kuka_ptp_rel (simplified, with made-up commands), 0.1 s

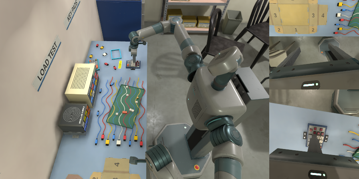R joints 60 92 -67 107 -92 82 24, 421 -611 40, 1 -1 -100, 15 99 -1, 0. L joints 115 64 -85 125 -65 106 -115, 428 338 272, 0 0 -100, 0 -100 0, 128. Torso joints 698. Base. Camera 512 476 1119, -5 -58 -81, -100 10 -1

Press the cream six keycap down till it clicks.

R: PTP_REL {A1 0.67, A2 -0.16, A3 1.03, A4 1.33, A5 0.20, A6 1.46, A7 1.01}
L: PTP_REL {A1 0.01, A2 0.36, A3 0.05, A4 0.18, A5 0.00, A6 0.00, A7 -0.16}
